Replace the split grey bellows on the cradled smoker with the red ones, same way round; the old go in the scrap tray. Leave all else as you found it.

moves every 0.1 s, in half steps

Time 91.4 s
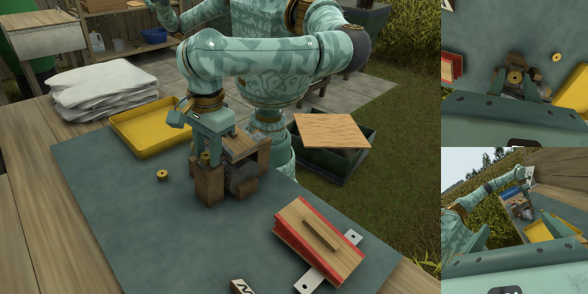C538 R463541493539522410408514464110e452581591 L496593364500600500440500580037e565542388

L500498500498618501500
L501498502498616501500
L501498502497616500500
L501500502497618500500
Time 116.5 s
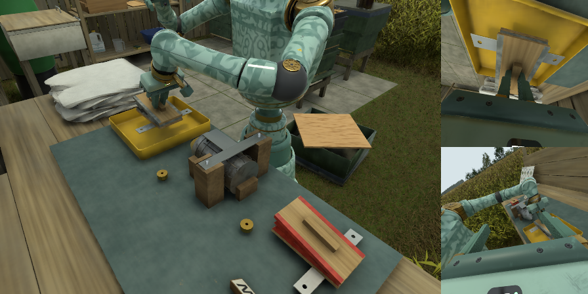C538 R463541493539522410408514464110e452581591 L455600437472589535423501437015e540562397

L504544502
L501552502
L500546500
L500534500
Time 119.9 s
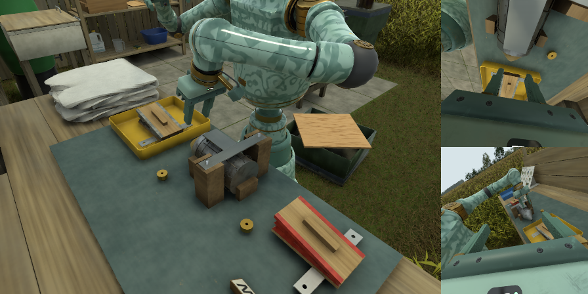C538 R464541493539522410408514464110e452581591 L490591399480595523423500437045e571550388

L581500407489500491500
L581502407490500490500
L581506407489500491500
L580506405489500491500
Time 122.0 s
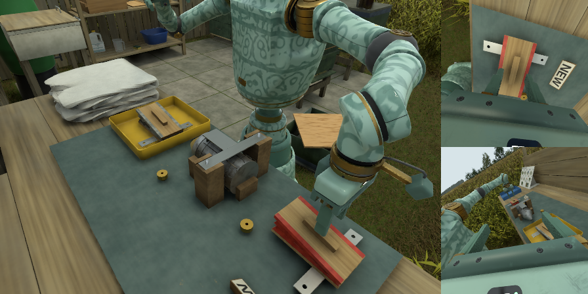C538 R463541493539522410408514464110e452581591 L551600328500600500422500437045e589546390

L500532497503500500500
L500536497503502500500
L500532500503502500500
L500526503
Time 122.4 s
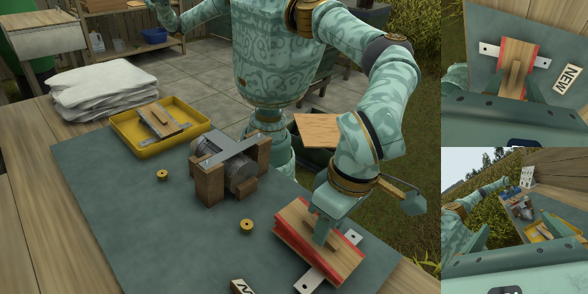C538 R463541493539522410408514464110e452581591 L551607327500600502422501438045e587548390

L501522502
L500512500
L500504500
hold
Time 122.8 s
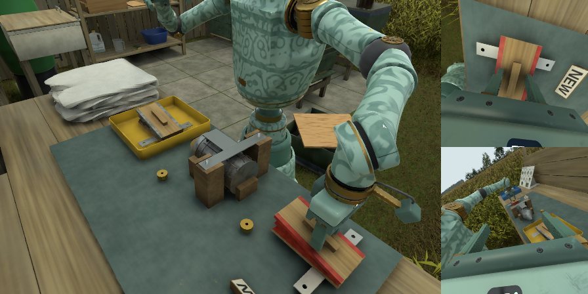C538 R463541493539522410408514464110e452581591 L551611327500600502422501438045e587548390

L500500500500500500461
hold
hold
L501498502
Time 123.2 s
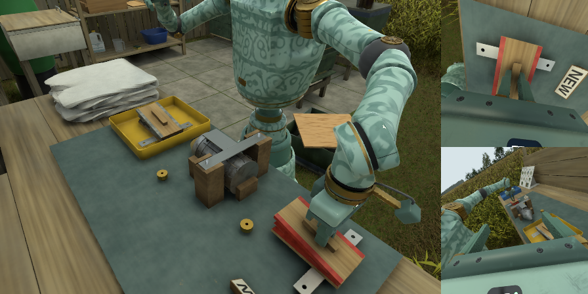C538 R464541493539522410408514464110e452581591 L551611327500600502422501438015e587549390

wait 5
L501496502
hold
hold
hold
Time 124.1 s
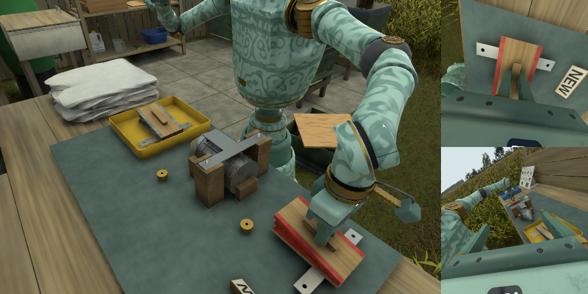C538 R464541493539522410408514464110e452581591 L551611328500600502422501438015e587548390

L500480500
L500458503
L494434512
L484418526
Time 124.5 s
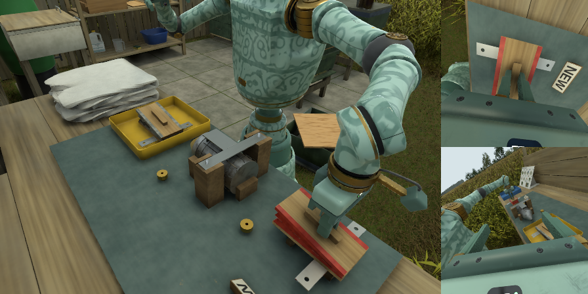C538 R464541493539522410408514464110e452581591 L551603328500600502422501438015e588546390

L466416546497500500500
L450422564
L439436577
L434448583500498500500
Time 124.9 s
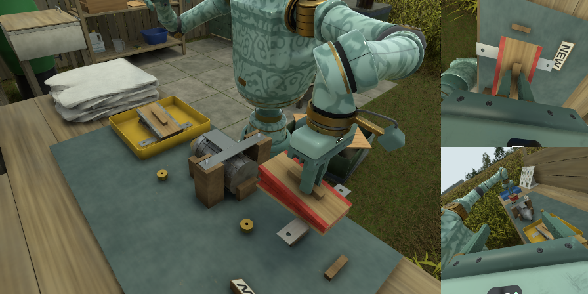C538 R464541493539522410408514464110e452581591 L541587340500600500422500438015e592543391

L429460587499498498500
L428468589
L427476590e473496492
L428482589500500500500e464490491
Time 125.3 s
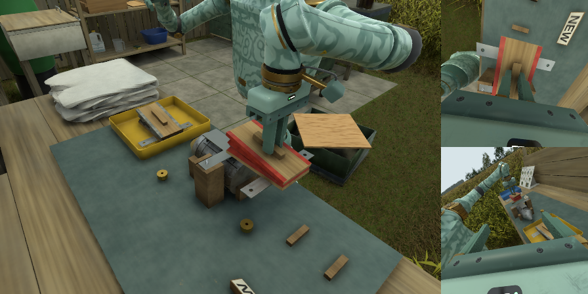C538 R463541493539522410408514464110e452581591 L526580358501600499423500437015e589542390

L435490582499500498500e464496494
L444496571
L461504549
L476508529
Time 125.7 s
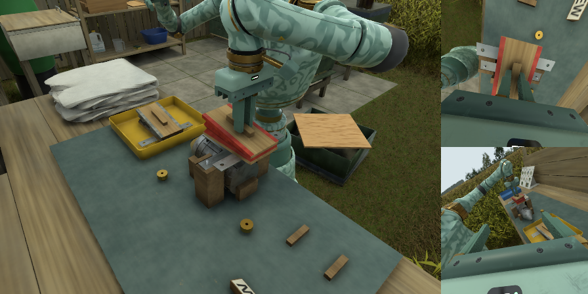C538 R463541493539522410408514464110e452581591 L514579373502600497423500437015e582542389

L489506515
L497502507
hold
hold
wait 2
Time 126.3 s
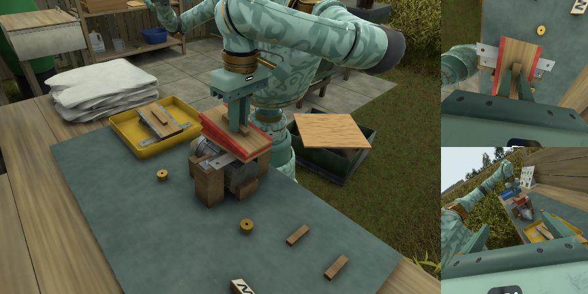C538 R463541493539522410408514464110e452581591 L512580374502600498423500437015e581543389

L490498517
L479500529
L474504536499500498500
L477508533
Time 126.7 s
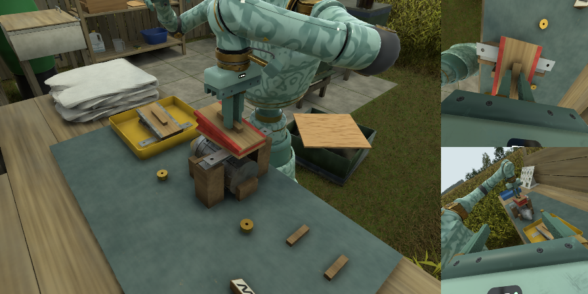C538 R463541493539522410408514464110e452581591 L509581379502600497423500437015e578543388

L486510522
L496512508
L500514503
L500514500
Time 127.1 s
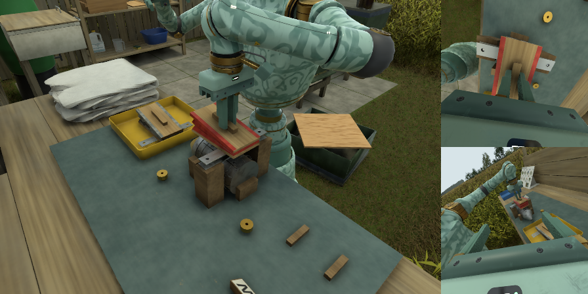C538 R464541493539522410408514464110e452581591 L507584382503600497423500437015e576544388

L500512500
L501510502
L501508502
hold
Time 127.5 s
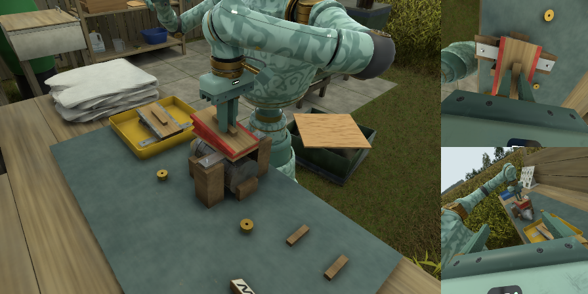C538 R464540493539522410408514464110e452581591 L507585382502600498422500437015e577545388

hold
hold
L500498500500500500500
hold
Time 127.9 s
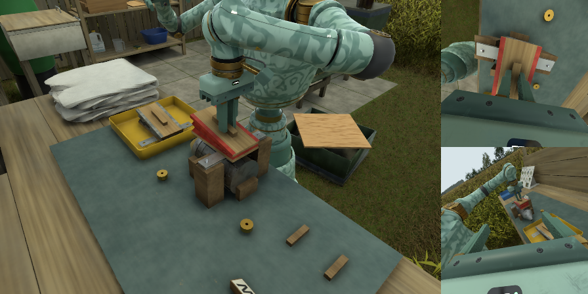C538 R464541493539522410408514464110e452581591 L507585382502600498422500437015e577545388

hold
hold
L501500502500500500530
hold
hold
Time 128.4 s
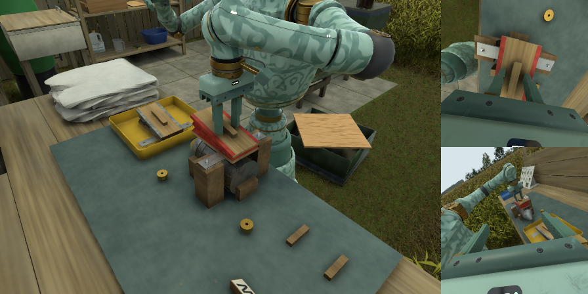C538 R463541493539522410408514464110e452581591 L507586382502600498422500437045e577545388

hold
L501498502
L501488502
L500474500499500498500
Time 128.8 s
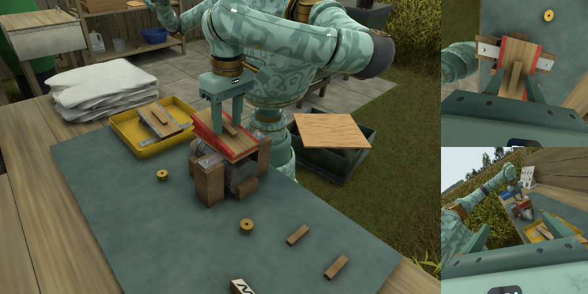C538 R463541493539522410408514464110e452581591 L507584382502600498422500437045e577545388

L503458493499496498500
L506450481500488500497
L514466451500474503500
L522494416500458503500
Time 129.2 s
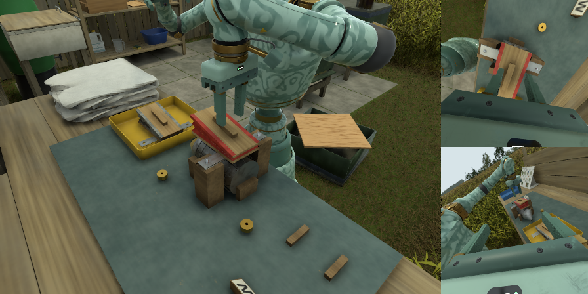C538 R463541494539522410408514464110e452581591 L509576374502600498432500427045e576542388

L525522400500444503500
L525542400500436503500
L522556409500434503500
L522568416500432503500
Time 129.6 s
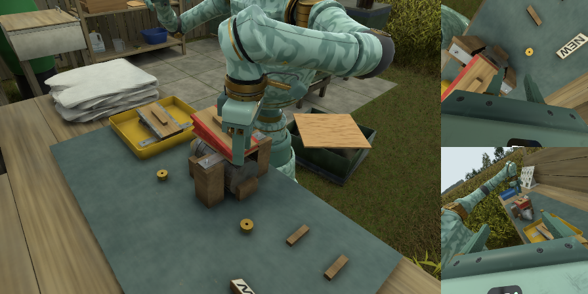C538 R463541493539522410408514464110e452581591 L514586354501600500472500404042e577545388

L518580429500434503500
L514590439500438503500
L509590457498448501500
L506582477500460500500
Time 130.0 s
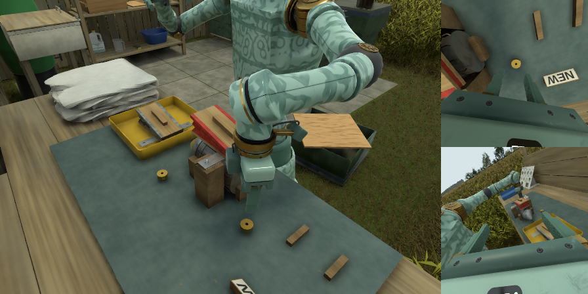C538 R463541493539522410408514464110e452581591 L517605343501600500514500401042e574551388

L503564490498476501500
L500544497498488501500
L500524500
hold
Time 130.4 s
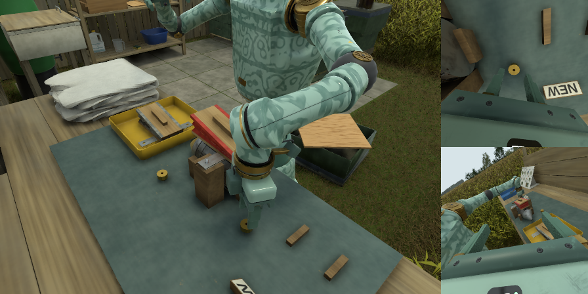C538 R463541493539522410408514464110e452581591 L517613342501600500522500403042e573556389

hold
hold
hold
L500512500
L498526501
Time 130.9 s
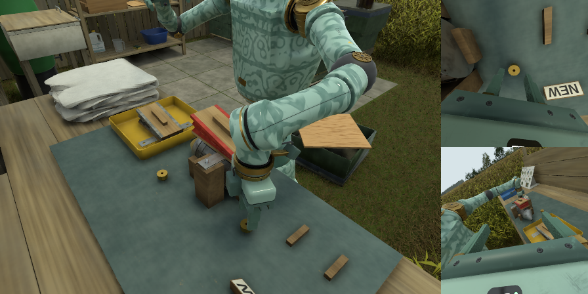C538 R464541493539522410408514464110e452581591 L517615342500600500522500403042e572556389

L500532503500498500500
L501530502
L500528500
L500522500
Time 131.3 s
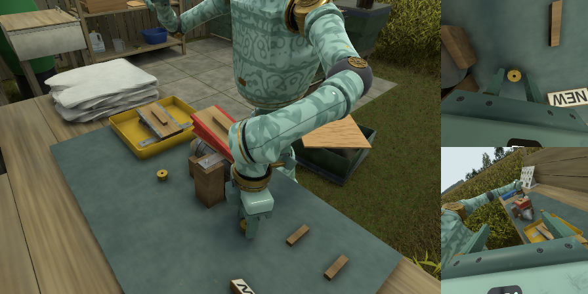C538 R464541493539522410408514464110e452581591 L517621342500600500523500403042e572559390

L501512502
L500504500
L500500500
hold
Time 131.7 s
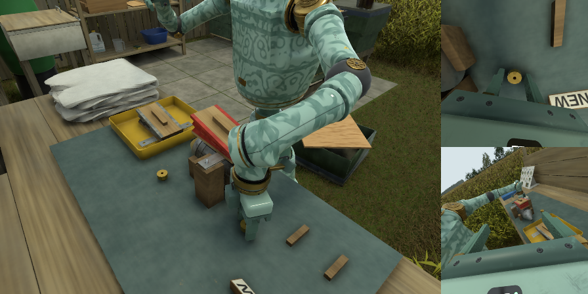C538 R463541493539522410408514464110e452581591 L517623342500600500523500403042e571560390

L501498502500500500474
hold
hold
L502500499
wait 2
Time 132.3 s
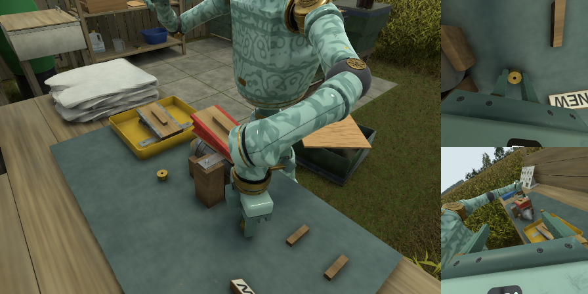C538 R464541493539522410408514464110e452581591 L517623342501600500523500403026e571560390

L500500500
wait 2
L500480500
L500456503500496500500
L492430510500488500500
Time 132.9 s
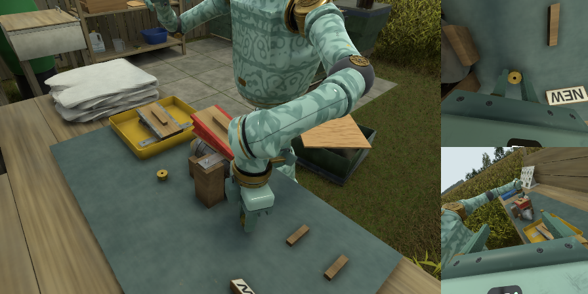C538 R463541493539522410408514464110e452581591 L516617342500600500525500403026e572558389

L482412520501478502500
L468406535501468502500
L456410545502464499500
L446418555502462499500
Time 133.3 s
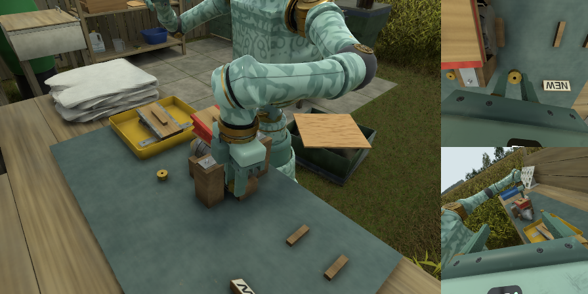C538 R464541493539522410408514464110e452581591 L508597350500600500547500412026e571552389

L442428560500462500500
L445442558500468500500
L451454549503476500500
L464468535503484500500
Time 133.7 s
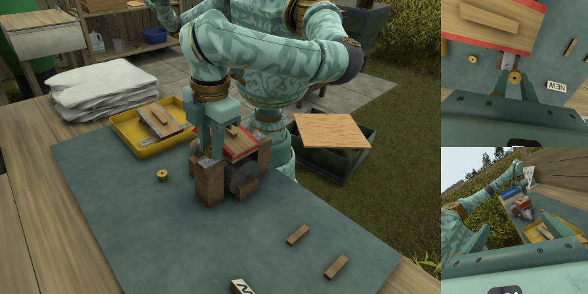C538 R463541493539522410408514464110e452581591 L497585361500600500565500424026e563548389

L477480523500492500500
L489490512
hold
hold
hold
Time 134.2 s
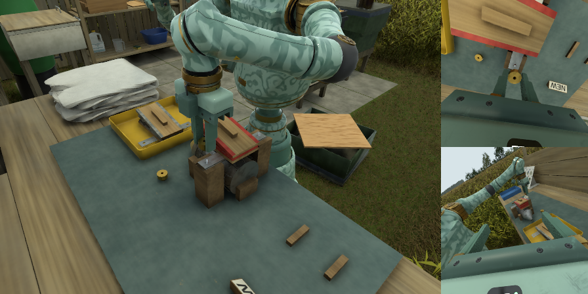C538 R463541493539522410408514464110e452581591 L495584363500600500567500426026e560547389

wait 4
L501500502
hold
hold
hold
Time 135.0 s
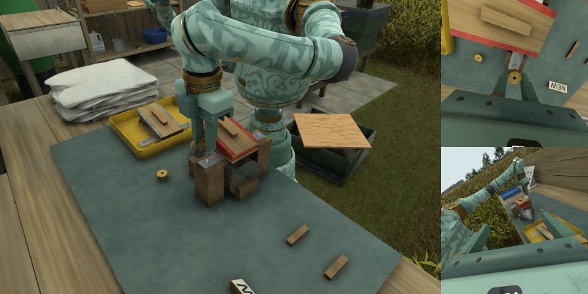C538 R463541493539522410408514464110e452581591 L495584363500600500567500426026e561548389

L504516502
L506532505
L506534505
L502524503
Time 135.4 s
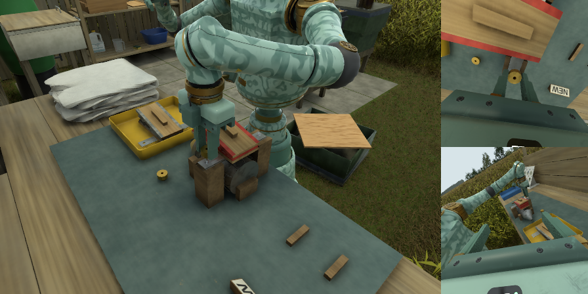C538 R463541493539522410408514464110e452581591 L496590364500600500567500426026e562550389

L501518502
L500512503
L501508502500508500500
L500504500500524500500
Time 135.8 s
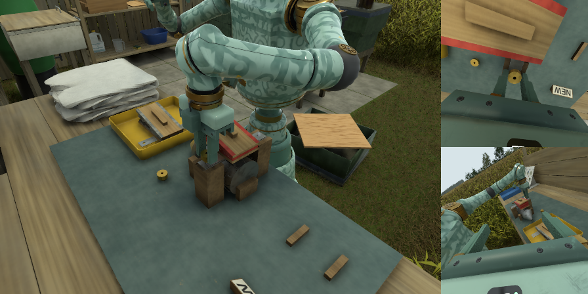C538 R463541493539522410408514464110e452581591 L496592364500600499563500423026e563552389

L501502502500560500500
L501502502500594500500
L501500502500610500500
L501500502498614501500
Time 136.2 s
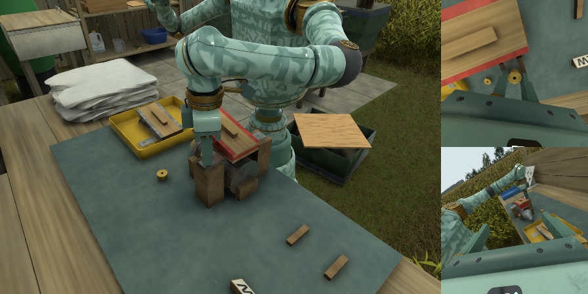C538 R463541493539522410408514464110e452581591 L495593364500600500500500400026e563550389

L501500502498614501500
L501500502498614501500
L501500502497614500500
L501500502497614500500
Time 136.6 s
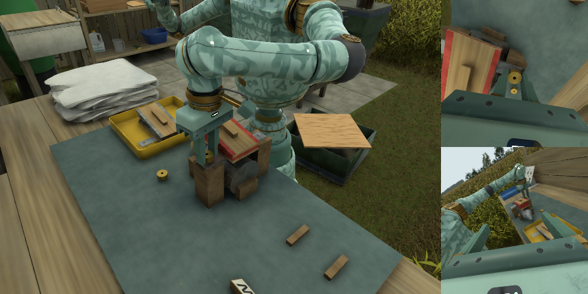C538 R463541493539522410408514464110e452581591 L496593364500600500425500434026e564547388

L501500502498614501500
L501500502498614501500
L501500502498614501500
L501500502498614501500
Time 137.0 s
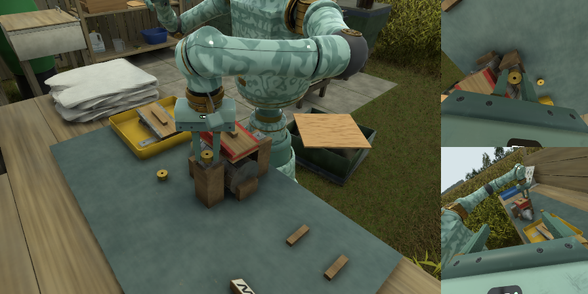C538 R463541493539522410408514464110e452581591 L496593364501600500401501512026e564545388

L501500502498614501500
L501500502498614501500
L501500502498614501500
L501500502500616503500
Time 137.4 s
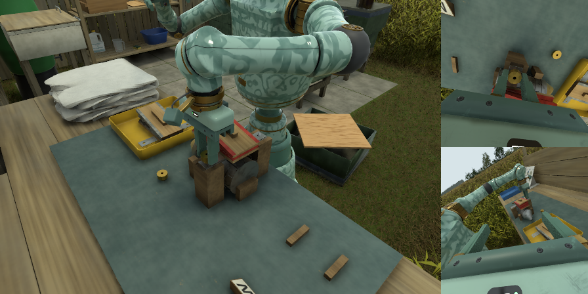C538 R463541493539522410408514464110e452581591 L496593364501600500444501583026e564543388

L501502502500614503500
L501502502498614501500
L501502502498614501500
L500502503500614500500
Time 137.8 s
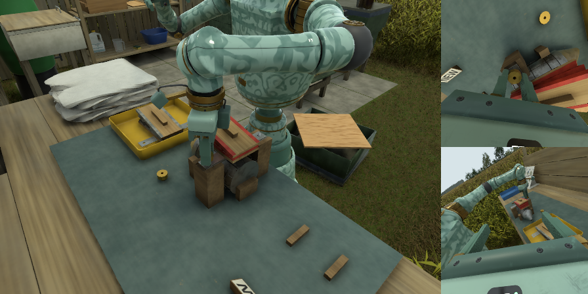C538 R463541493539522410408514464110e452581591 L496593364500600500525500597026e565541388

L500502503500614500500
L500502503498614501500
L500502503498614501500
L500502503498614501500
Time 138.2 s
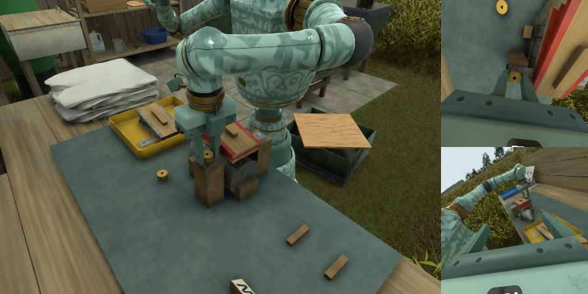C538 R464541493539522410408514464110e452581591 L496593364500600500589500546026e565539388

L500502503498616501500
L500502503498608501500
L500502503498568501500
L501502504500524500500
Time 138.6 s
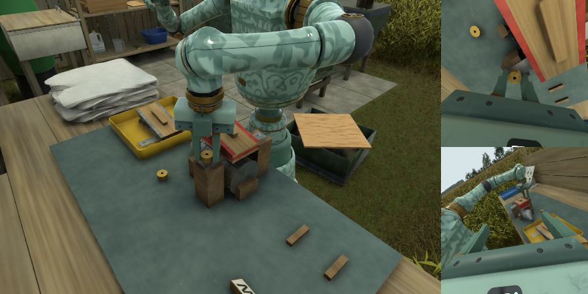C538 R464541493539522410408514464110e452581591 L496593364500600500599500485026e564538388

hold
hold
L501498502500500500500
hold
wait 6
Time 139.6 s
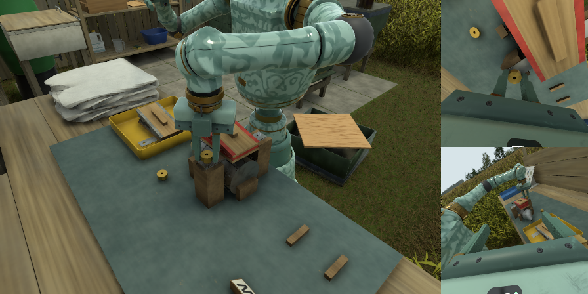C538 R463541493539522410408514464110e452581591 L496593364500600500599500485026e565538388

L501498502500492500511
L501500502500450500500
L501502502500406500500
L501502502501384502500
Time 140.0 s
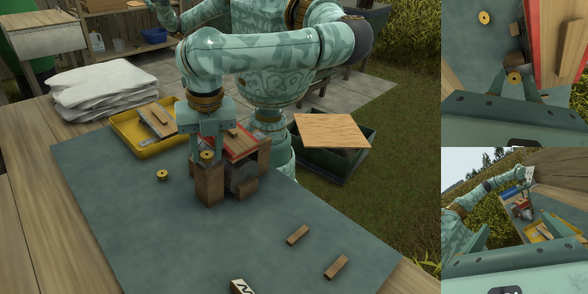C538 R463541493539522410408514464110e452581591 L496593364500600500595500530037e565538388

L501500502503380500500
L502498499502380499500
L500498500500380500500
L501500502500382500500
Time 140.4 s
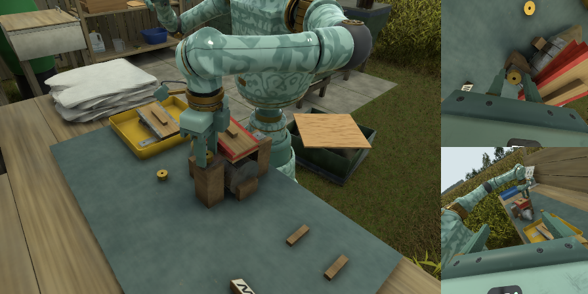C538 R463541493539522410408514464110e452581591 L496593364500600500537500593037e565540388

L503498500500382500500
L502498499502380499500
L500498500501380502500
L500500500500382500500
